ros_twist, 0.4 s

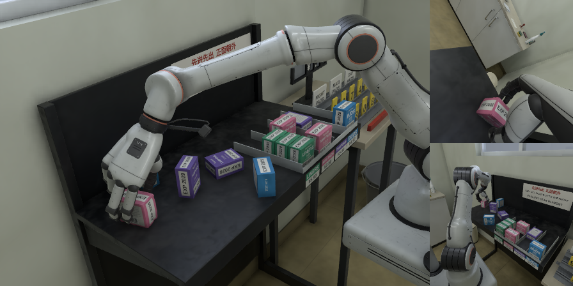R 507 583 60, 38 0 -93, -35 93 -14, 76, tips 21 18 177, 34 116 178, 9 116 178, -14 57 93, -31 56 84. Base. Camera -262 942 651, 68 -55 -48, -66 -75 -8

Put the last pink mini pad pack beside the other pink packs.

twist: {linear: {x: 0.000, y: 0.000, z: 0.000}, angular: {x: 0.00, y: 0.00, z: 0.00}}
gripper: {position: 0.052}
thumb: {thumb_x: 0.000, thumb_y: 0.035, thumb_z: 0.000}
index: {index_x: 0.000, index_y: -0.032, index_z: 0.000}
middle: {middle_x: 0.000, middle_y: -0.034, middle_z: 0.000}
ring: {ring_x: 0.000, ring_y: 0.000, ring_z: 0.000}
little: {little_x: 0.000, little_y: 0.000, little_z: 0.000}
cmd_vel: {linear: {x: 0.000, y: 0.000}, angular: {z: 0.000}}
